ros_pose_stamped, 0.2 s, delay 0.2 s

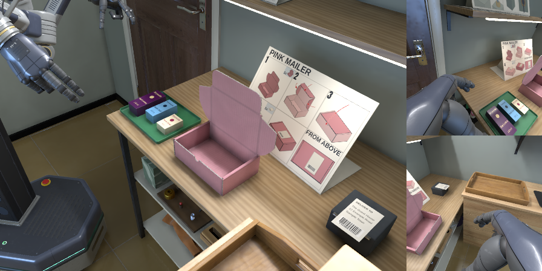R 516 -291 376, 32 38 -87, 72 -69 -3, 96, tips 15 -12 123, 24 105 124, 6 106 125, -10 40 66, -22 39 59. L 414 284 284, 37 -58 -72, -86 -50 -4, 96, tips 15 12 123, 23 -106 124, 6 -106 125, -10 -40 66, -21 -39 60. Base. Camera 935 -927 789, -13 76 -63, 99 16 -1
right_pose: {position: {x: 0.5156, y: -0.2905, z: 0.3761}, orientation: {x: -0.891, y: -0.374, z: -0.229, w: 0.116}}
right_gripper: {position: 0.0960}
right_thumb: {thumb_x: 0.0151, thumb_y: -0.0123, thumb_z: 0.1230}
right_index: {index_x: 0.0237, index_y: 0.1054, index_z: 0.1243}
right_middle: {middle_x: 0.0061, middle_y: 0.1063, middle_z: 0.1253}
right_ring: {ring_x: -0.0098, ring_y: 0.0400, ring_z: 0.0661}
right_little: {little_x: -0.0217, little_y: 0.0392, little_z: 0.0594}
left_pose: {position: {x: 0.4140, y: 0.2844, z: 0.2838}, orientation: {x: 0.801, y: -0.468, z: 0.331, w: 0.171}}
left_gripper: {position: 0.0960}
left_thumb: {thumb_x: 0.0151, thumb_y: 0.0123, thumb_z: 0.1230}
left_index: {index_x: 0.0233, index_y: -0.1055, index_z: 0.1243}
left_middle: {middle_x: 0.0059, middle_y: -0.1061, middle_z: 0.1253}
left_ring: {ring_x: -0.0100, ring_y: -0.0402, ring_z: 0.0665}
left_little: {little_x: -0.0210, little_y: -0.0392, little_z: 0.0597}
base: {forward: 0.0000, left: 0.0000, turn_left: 0.000}

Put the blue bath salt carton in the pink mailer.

right_pose: {position: {x: 0.5169, y: -0.2910, z: 0.3754}, orientation: {x: -0.891, y: -0.374, z: -0.229, w: 0.116}}
right_thumb: {thumb_x: 0.0149, thumb_y: -0.0120, thumb_z: 0.1231}
right_index: {index_x: 0.0238, index_y: 0.1054, index_z: 0.1243}
right_middle: {middle_x: 0.0054, middle_y: 0.1063, middle_z: 0.1253}
right_ring: {ring_x: -0.0098, ring_y: 0.0401, ring_z: 0.0662}
right_little: {little_x: -0.0214, little_y: 0.0390, little_z: 0.0600}
left_pose: {position: {x: 0.4153, y: 0.2839, z: 0.2834}, orientation: {x: 0.802, y: -0.468, z: 0.331, w: 0.172}}
left_thumb: {thumb_x: 0.0150, thumb_y: 0.0119, thumb_z: 0.1231}
left_index: {index_x: 0.0231, index_y: -0.1056, index_z: 0.1243}
left_middle: {middle_x: 0.0060, middle_y: -0.1062, middle_z: 0.1253}
left_ring: {ring_x: -0.0101, ring_y: -0.0403, ring_z: 0.0664}
left_little: {little_x: -0.0216, little_y: -0.0392, little_z: 0.0594}
base: {forward: 0.0490, left: -0.1224, turn_left: 0.171}
